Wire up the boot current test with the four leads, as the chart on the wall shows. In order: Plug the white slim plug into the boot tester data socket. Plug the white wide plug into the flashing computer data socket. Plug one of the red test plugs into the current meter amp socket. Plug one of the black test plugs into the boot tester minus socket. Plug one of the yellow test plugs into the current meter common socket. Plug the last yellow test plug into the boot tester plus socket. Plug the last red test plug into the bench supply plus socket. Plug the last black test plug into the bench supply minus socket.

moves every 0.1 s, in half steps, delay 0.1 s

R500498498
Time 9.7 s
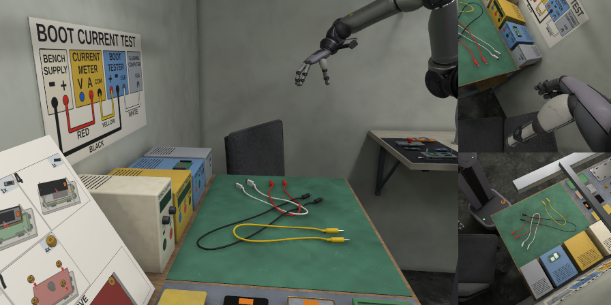C516 R570523556500600500402500480081t513490603i518589604m503589605r489590602e641460511

Rm500499500
Ri498500500m500484499r500491501
Ri496500500m500463488r500464495
Ri496500500m501453468r502446473
Ri497500500m502465463r502457456
Rr502480461
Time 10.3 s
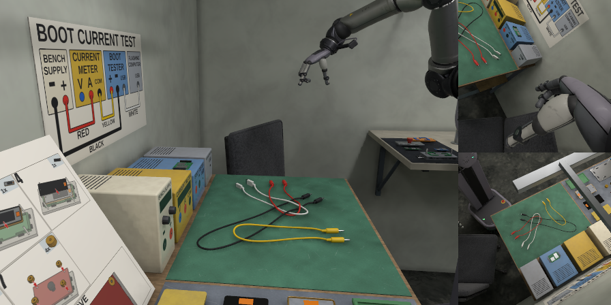C516 R570523556500600500402500480062t513490603i514589604m504541577r491536578e641460511

Rr501497479
Rm500499494
Rm500500496r500500497
R501500496m500500497
R496502489498498502500
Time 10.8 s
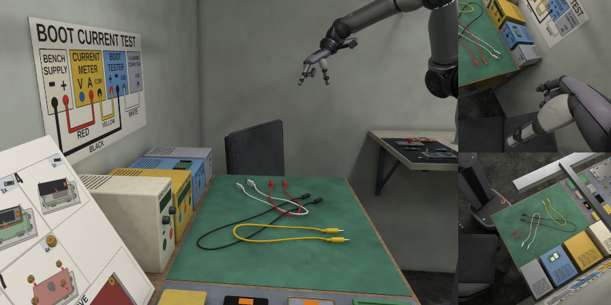C516 R570523556500600500402500480061t513489603i513589604m505537563r492533556e641460511

R490508473493494503500
R481512455487490503500
R472518434480486506500e488508497
R466522414474484508500e482510496
R463526393467480509500e479512495
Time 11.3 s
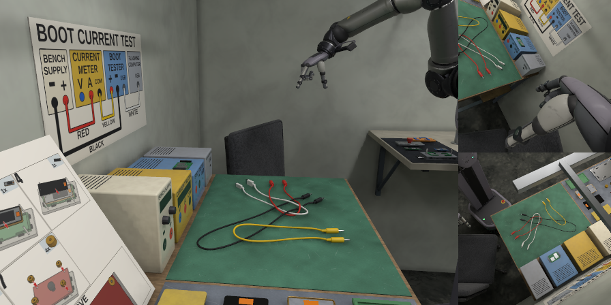C516 R565526545497599489404494473061t513489603i513589604m505536563r491533556e639461511

R461528374460476512500e478512497
R462526358454476512500e476516499
R465522347447476515500e474518498
R469516335441476517500e472520498
R477508327434478518500e470522497
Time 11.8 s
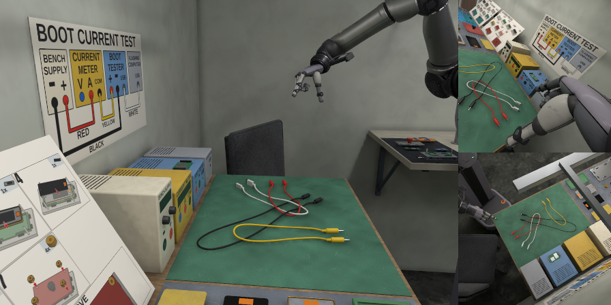C516 R556532512493588454412473461061t513489603i513589604m505536563r491533556e633464510

R484498326428484519500e470524497
R491488330422490517500e470526497
R497478339418496517500e468528497
R502470355416504516500e468530495
R503462376417516514500
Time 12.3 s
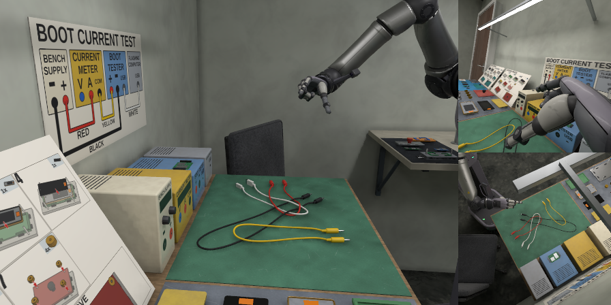C516 R554528474489547412420444480061t513489603i513589604m505536563r492533556e627470509

R497460403419528513500
R491458432426540512500
R483464459433552507500
R479474483439562499500e475526503
R482490500445570490500e474526504
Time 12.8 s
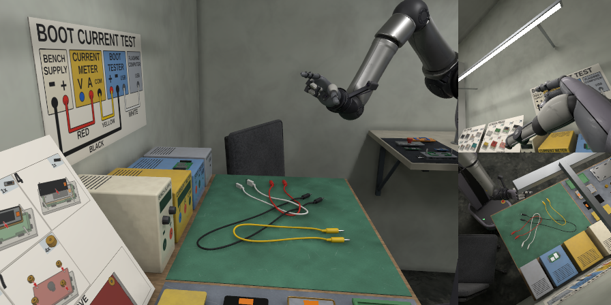C516 R551518459462497408427440532061t513489603i513589604m505536563r491533556e622475508

R489508514453574479500e476526505
R495526523464576469500e479524503
R506540528470574458500e481524504
R516552530476570452500
R528564529484566443500
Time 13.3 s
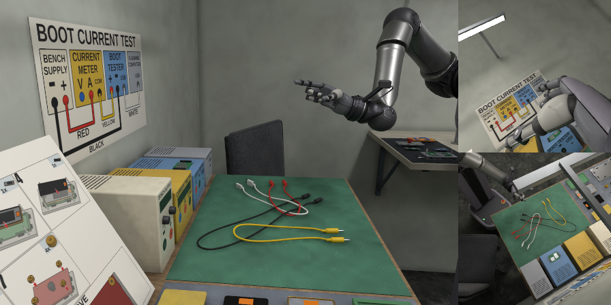C516 R548523465413489452456475586061t513489603i513589604m505536563r491533556e616482509

R537570525490560436500
R545570520493552433500
R551568518495544431500
R557564511497536432500
R560556505498530434500
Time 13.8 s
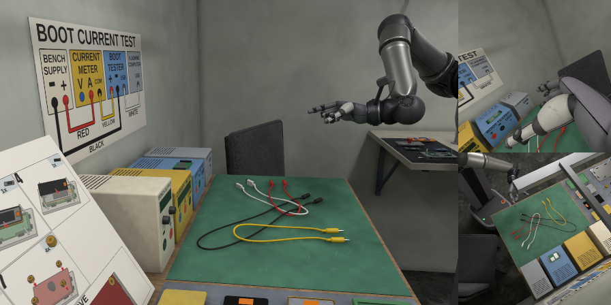C516 R557541471407535488485494599061t513489603i513589604m505536563r491533556e613486511

R562548499498524438500
R558538497498518444500
R555530494498512452500
R546522494499508461500
R536516494497506469500
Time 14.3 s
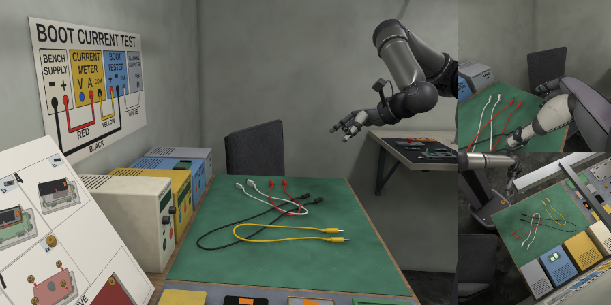C516 R570550471428569499498499600061t513489603i513589604m505536563r491533556e611488512

R526510496499504477500
R515504497499502487500
hold
hold
hold
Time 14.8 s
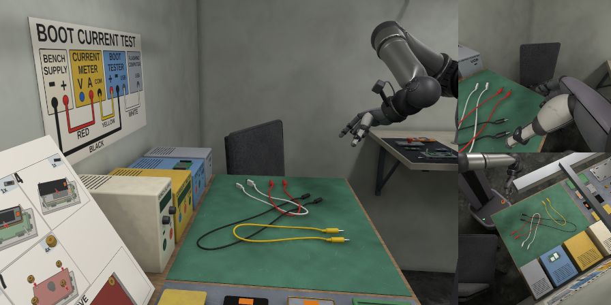C516 R574552471436577500500500600061t513489603i513589604m505536563r491533556e611489513

hold
hold
hold
R504498499
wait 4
B504503499
B511508497
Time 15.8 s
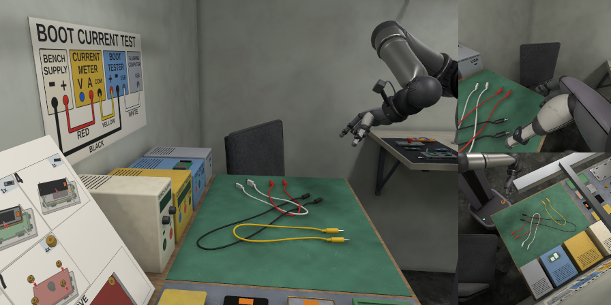C516 R574552470436576500500500600061t513489603i513589604m505536563r491533556e611489513

B520515494
B529522492
B538528489
B544532487
B549536486
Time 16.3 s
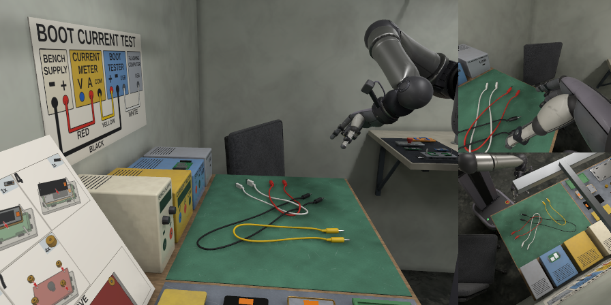C516 R562552461435576501502500600061t513489603i513589604m505536563r492533556e597489500

R498500500 B552538486
B554539485
B553539485
B551538485
B547535487
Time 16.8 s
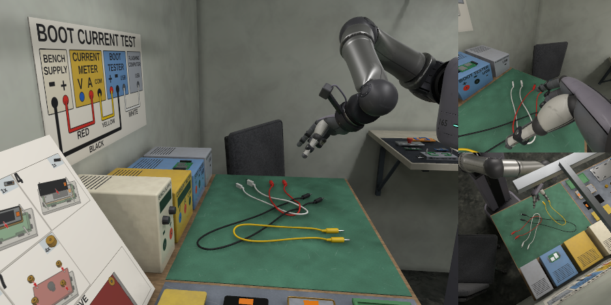C516 R535552442436577505508500600061t513489603i513589604m505536563r491533556e573489479

B542530488
B535525490
B527520492
B518514495
B509507497
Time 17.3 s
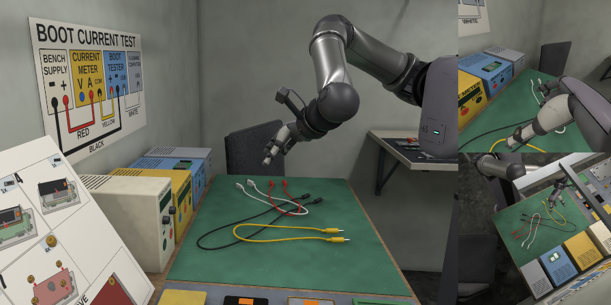C516 R516552431436577508512500599061t513489603i513589604m505536563r491533556e558489468

hold
hold
hold
hold
hold
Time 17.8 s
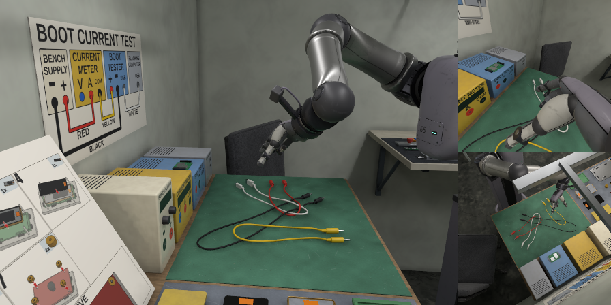C516 R516552431436576508512500599061t513489603i513589604m505536563r491533556e557489468

hold
hold
E497504
E485520
E469541
E460553
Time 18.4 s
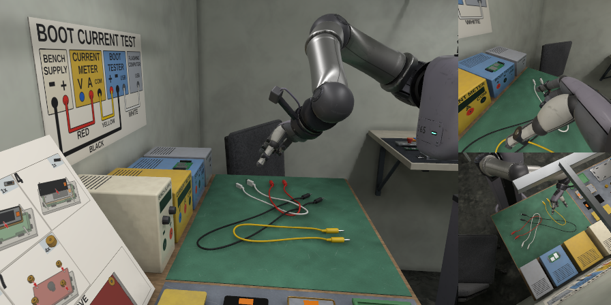C516 R516552430436576508512500599061t513489603i513589604m505536563r491533556e557489468

E466544
hold
hold
hold
hold
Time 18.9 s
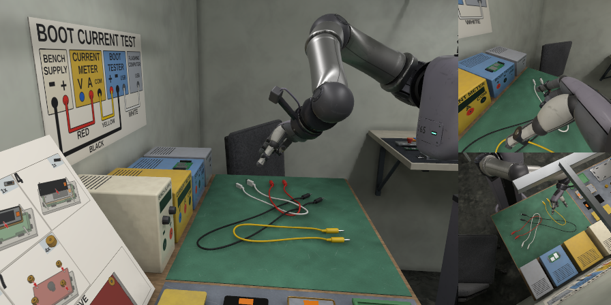C516 R516552430436576508512500599061t513489603i513589604m505536563r491533556e557489467

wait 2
R497500516500502500500t500501500i500499500e505488508
R493504537500504498500t500508501i500492501e509476515
R487512567498512496500t500511497i500486493e512466525
R483520592498522494500t500514491i500485488e505478540
R478532612495532492500t500513487i500489487
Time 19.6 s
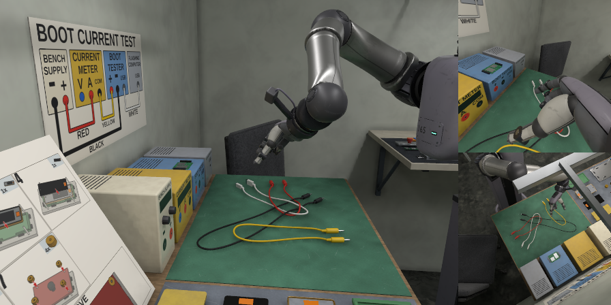C516 R514553436437577509515500599049t513497604i513579604m505536563r491533556e558486470

R473544624495540490500t500511490i500491493
R472554631493546486500t501511494i501490498
R472562631493548486500t501510498
R474568626493548486500t501506499i501495500
R475574622495546488500i500496500
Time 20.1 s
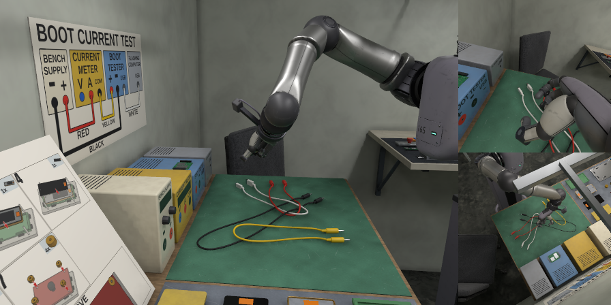C516 R508565467450583524547502588019t514517591i514561592m505536563r491533556e554492487

R476578612495542488500
R479580598497536490500
R485574571498526494500t500503500
R492562547500516496500t500502499i501496498m500500499r500500499
R498538522t500501500i500500499r500501500
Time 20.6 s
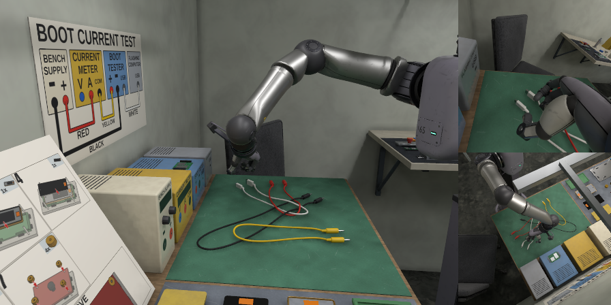C516 R504581488465587534570500572016t514519591i514558592m505536563r491533556e551503493

R500516506500502500500t500502499i501497499
Rt500501500i500502501
Rm500500501
hold
Rr500499500
Rt500499500
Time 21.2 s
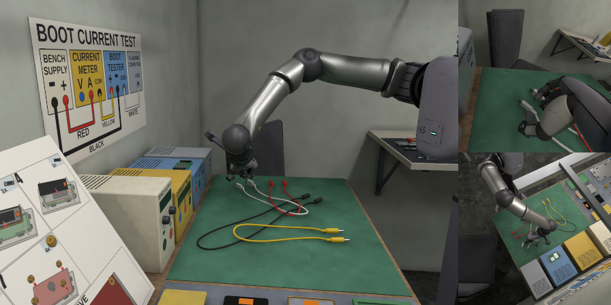C516 R503586491467588534572500570014t514521590i515558592m505536563r492533556e551507493

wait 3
R502500498500502500500t500502500i500499500
R504504502500504500500t501507498i501493497m500500498r500501499
R506506504500508500500t500503500i500497500m500500499r500501500
R506508506500510500500t500506498i500494498r500500499
R506510506500510500500t499497501i499501501m500500501r500500501
R504510504500508500500t500501500i500497499r500499500
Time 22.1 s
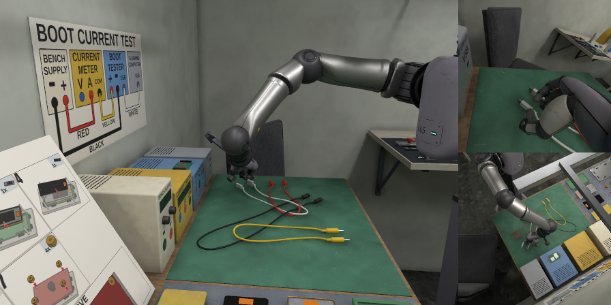C516 R504588492468588536575500567007t515525589i515553591m505536561r491534555e550508493

R504510504500508500500t501509497i502490496m500500498r500500498
R504508504500510500500t501500500i500499500m500501500r501500500
R506510506500510500500t501506498i501495499m500500499r500500499
R506508506500510502500t500495502i499506503m500500502r500500501
R506510506500510502500i499505502
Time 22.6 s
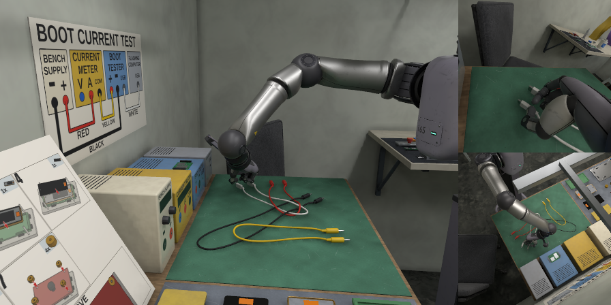C516 R505590493471588538579500561001t515529588i516549589m505537561r492534554e550511493

R504510504500508500500m500500501r500500501
R504510502
R502510500
R502512498
R502512498
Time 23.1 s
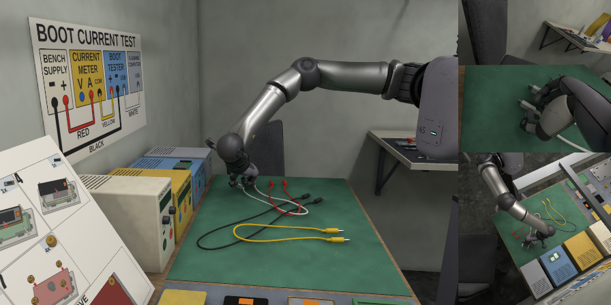C516 R505593495473588539582500557007t515526590i515553591m505536562r492534555e550513493

R502512498
R502512500
R502512500
R502512498
R502498498
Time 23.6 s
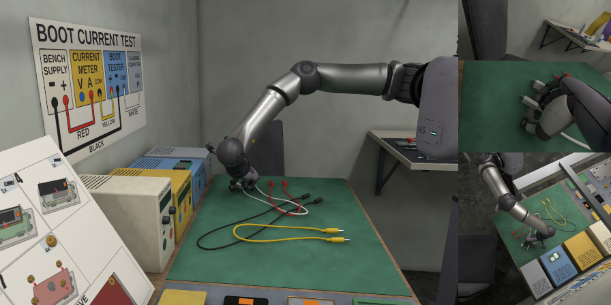C516 R505596495473588539582500557007t515525590i515553591m505536562r492534555e549515492

Rt499500501
hold
hold
hold
hold
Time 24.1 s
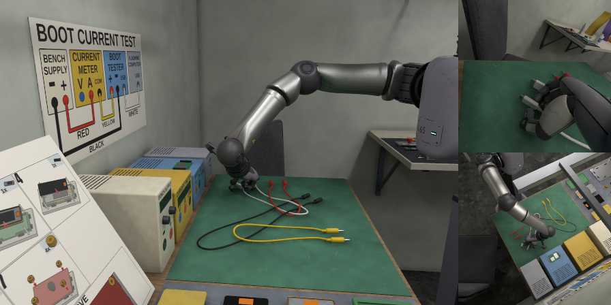C516 R505596494473588539582500557007t515526590i515554591m505536562r492534555e549515492

hold
hold
Rt499504500i500495500
Rt500504500
Ri501495500
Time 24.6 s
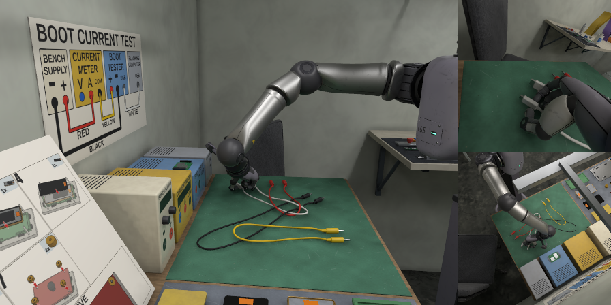C516 R505596494473588539582500557005t515527591i515551592m505536562r492534555e549515492

Rt500503500i501495500
Ri501495500
Rt499503500i500495500
Rt500502498i500497498
Rt501509494i502491493m500500498r500500498
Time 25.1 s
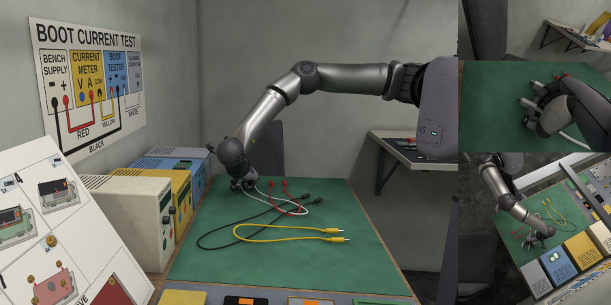C516 R505596494473588539582500557000t515530591i516546593m505536562r492534555e549515492

Rt502516489i504485488m500500497
Rt502512493i503488492r500500497
Rt501507496i502493495m500500497
Ri502493496r500500498
R502494498t500507497i501493496m500500497r500500498
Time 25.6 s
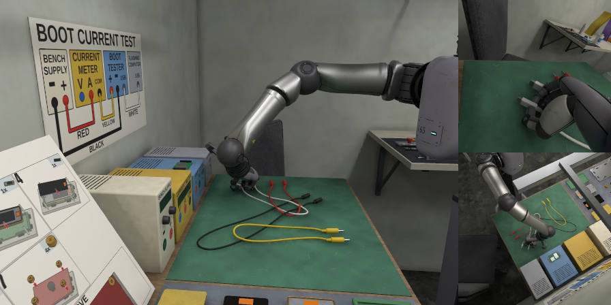C516 R505596495473588539582500557000t515530589i518545591m505537558r492534552e549515492

R508482497r500500498
R512468497500498504500t500508497i499492496m500500497r500500498
R514460497499484514500
R512460497496470526500t502508496m500500498r500501498
R512466497489460539500t502509495i502491494m500501498
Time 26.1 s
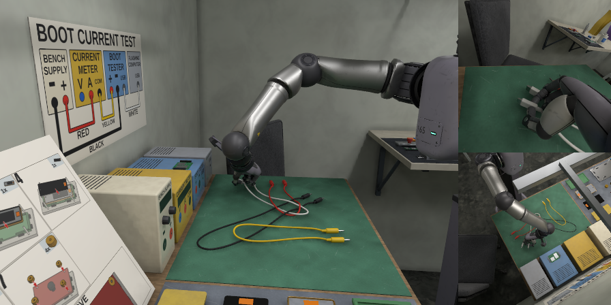C516 R506591494466587537579504562000t514530590i516546592m505537555r492534549e550510495

R510470495480460548500t502511495i502489493
R508474493468466551500t502513493i503487491r500501499
R505476492458472549500t503514492i503486490
R503480490449480546500t503516490i503484488
R499480488445484544500t503518489i504483487r500501499
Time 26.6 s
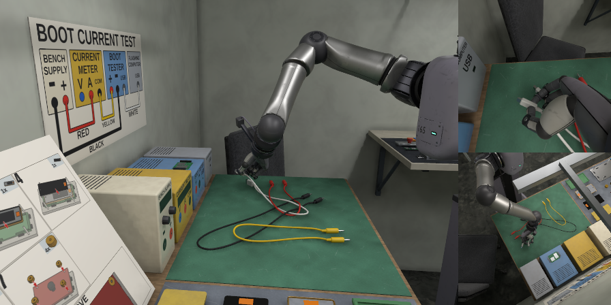C516 R506584492428569502549548573000t515530590i516545592m505538553r492535548e561494514

R497482486443488542500
R493482486441490539500t502513493i503487491
R489484485436488533500t502514492i503486490
R483488483436484525500t502516490i503484488
R477494482435476519500t503518489i504483487
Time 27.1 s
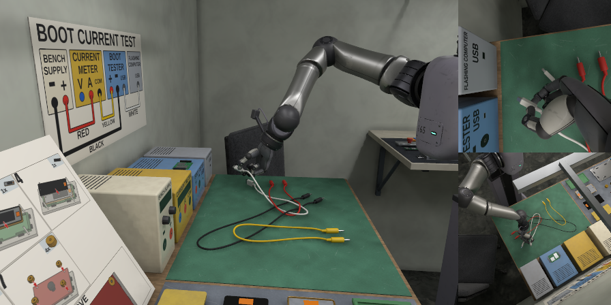C516 R504579488414539469524587543000t515530590i516545592m505538553r492536547e576500535

R471500482441468513500
R469506484449460510500
R469512486458458507500
R461512493469456510500e418420394
R450512500477450512500e400448373
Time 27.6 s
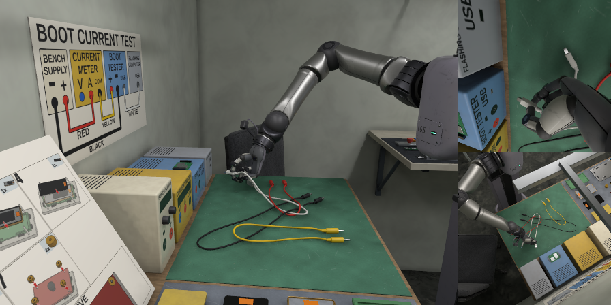C516 R499581483424517437512598513000t515531590i516545592m505538553r492536547e578501536

R452516498485450509500t502516490i503485488e416498398
R463522495490464503500t503517489i504483487
R476518496
R486510497
Rt502514492i503486490
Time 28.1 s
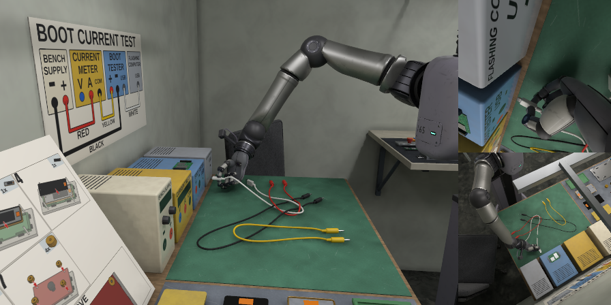C516 R490585483443507418505600505000t515531590i516545592m505538553r492536547e562498517

R500500498t501510495i502490494m500501499
Rt501508496i501492495
hold
hold
hold
R492496501500494494500
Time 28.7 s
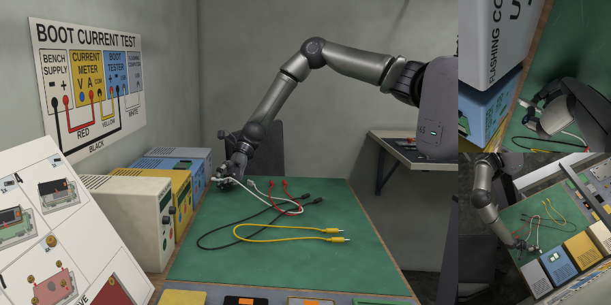C516 R489585483443507418505600505000t515530590i516545592m505539552r492536547e561499517

R484494503499490490500
R480494502499490490500
R480496502
R484498501
R488498501
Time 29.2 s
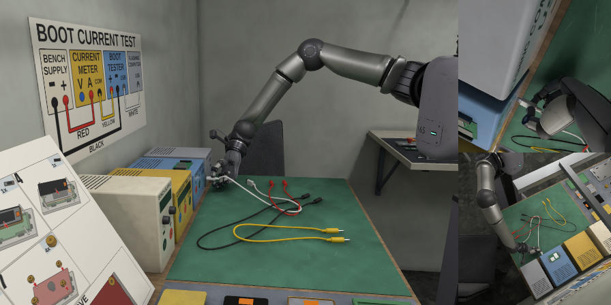C516 R486584483447509416510599505000t515530590i516545592m505539552r492536547e558501511

R492498499
R492498499i502491494m500499501
R492498501t502511494i502489492
R490498501t503512493i503487491
Rt503514492i503486490
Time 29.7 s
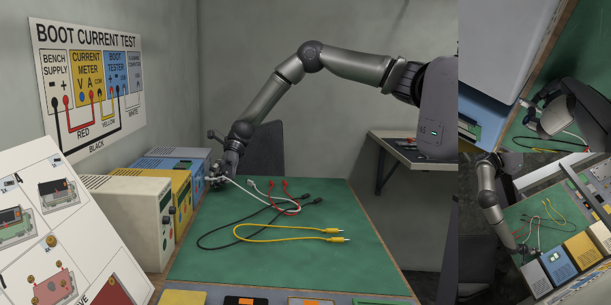C516 R485585483447510415510599505000t514531590i516545592m505538553r492536547e557502511

Rt504516491i503484488
Rt505517489i504483486
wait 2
Rt506520487i505481484
R494496498i505480483
R492496499t506521486
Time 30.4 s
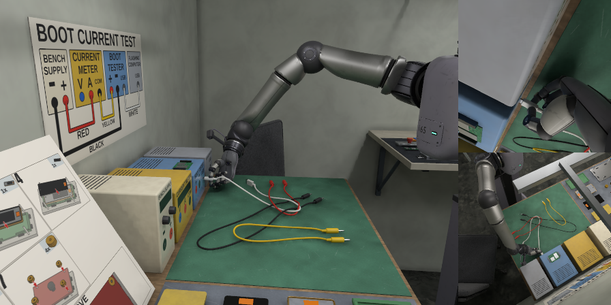C516 R484585483447510416510599505000t513531590i516546592m505538553r492536547e557502510

R488496497
R486494499
R482494499
R482494501
R480496502
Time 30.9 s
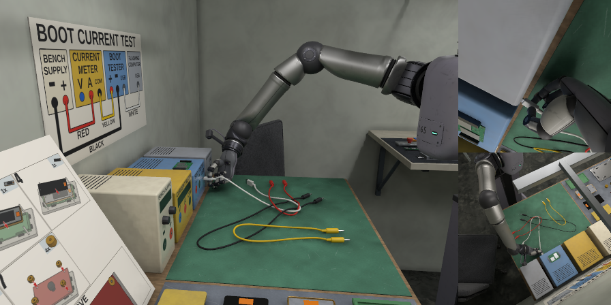C516 R483584483447510415510599505000t513531590i516546592m505538553r492536547e556503510

hold
R482496501
hold
Rt505520486
R494496500
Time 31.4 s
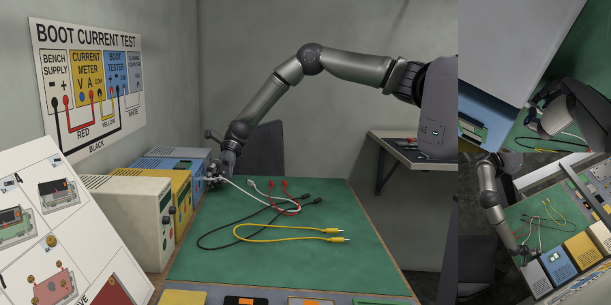C516 R482584483447510415510599505000t512531590i515546592m505538553r492536547e556504509

R504496500
R506498500
hold
R504496498
Rt505517489i504483486m500501499
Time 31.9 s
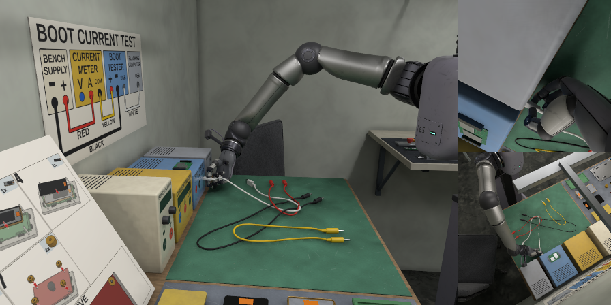C516 R482585484447509416510599505000t512531590i516546593m505538553r492536547e556503510

Rt505512493i503486490
R504496498502500500500t503510494i502489492
R502496498508500499500t501504498i501496498m500499500
R502498498514500499500t499499500i500501500m500499501
R502498502520500498500t499498500i500502500
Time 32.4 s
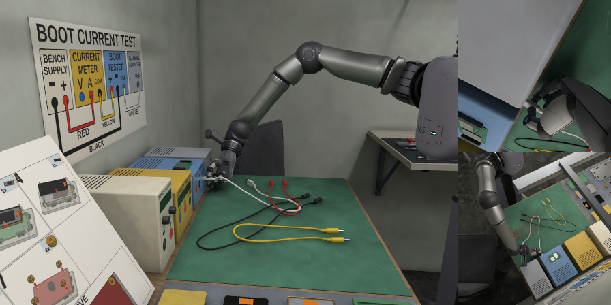C516 R483584483447511416510599506000t513531590i516546592m505538552r492536547e556502510

R502496504524500498500t499496500i499504500
R505496510528500498500t499495500i499504500
R507492515530500496500t501493500i499508499m500499504r500499504
R514486523534500495500t502496500i499506499m500500505
R520476529536504497500m500500505r500499504
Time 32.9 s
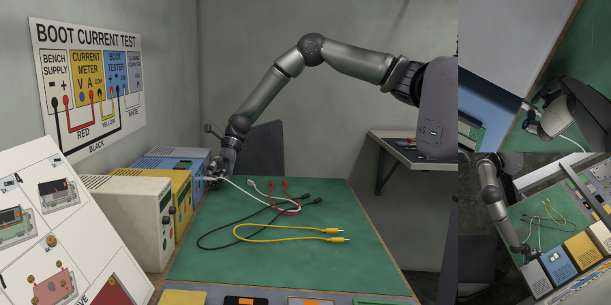C516 R483585485448527419512596524007t512525590i515552593m505537554r492536547e556496504

R532466526537524507500m500500505r500499504
R544458519537544517500m500500504r500499504
R557462512544554523500i500499500m500500503r500499504
R565472509554554520500m500500502
R565484507561548513500
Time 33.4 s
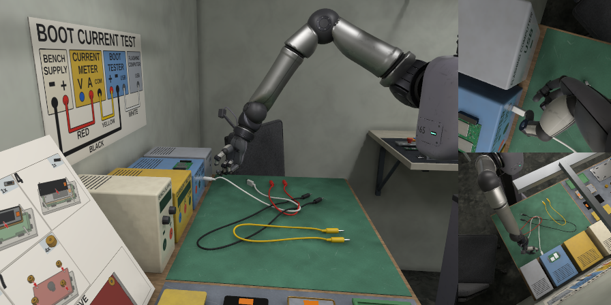C516 R491578492427544448515585551010t514523590i515555592m505537561r492534555e566479505

R559492506569542505500
R550500502569536491500e477484379
R542504501568530475500e472500364
R538510501563530457500e470520394
R534514501554530446500
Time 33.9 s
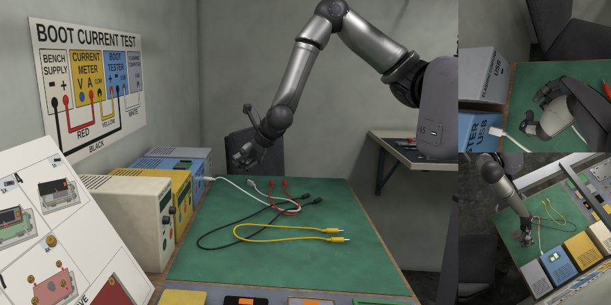C516 R502577495420559493533554578010t514523590i515555592m505537562r492534556e564476490

R532520498539536439500
R530526496525538436500
R528532496514536445500
R524536496507528459500
R516526499502516478500
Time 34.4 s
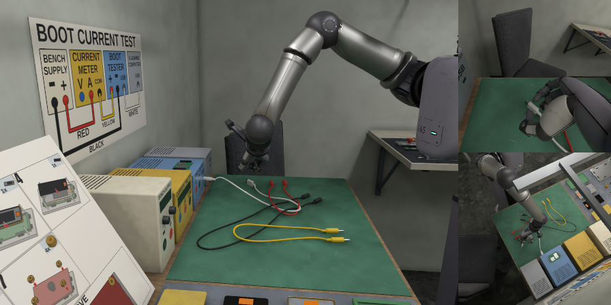C516 R510583496456584531566508574010t514523590i515555592m505537562r492534556e556487482

hold
R504502500500502498500
hold
hold
hold
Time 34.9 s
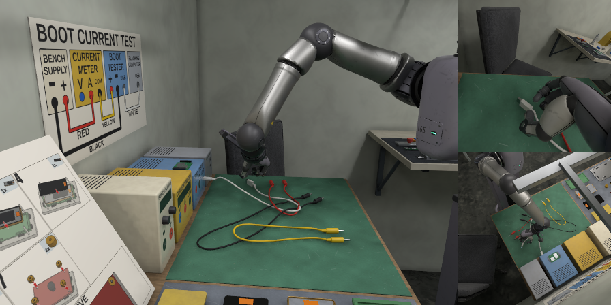C516 R512586496467588534572500569010t514523590i515555592m505537562r492534556e554493482

hold
hold
R500498500
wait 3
R511516511502516500500t500498501i499503500
R518534521502528500500
R516544523500528500500
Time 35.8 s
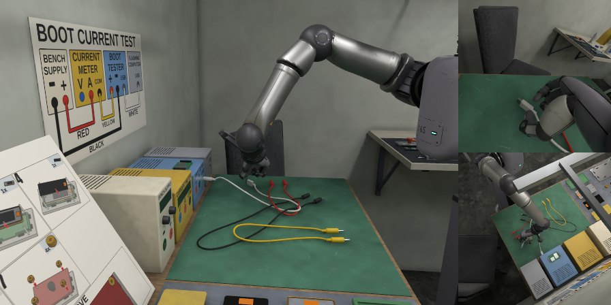C516 R513589498470588537577500563012t514522591i514557592m505537562r492534556e553495483

R509540515500518500500t500499500i500501500
R506530506500510500500
R504518500
R502508498
hold
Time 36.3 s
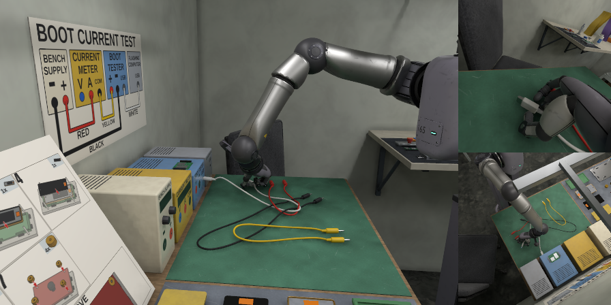C516 R515595501473588540583500556013t514521591i514558592m505537562r492534556e551501484

R502502498
hold
hold
Rt500502500i500497500
Rt500505500i500495500
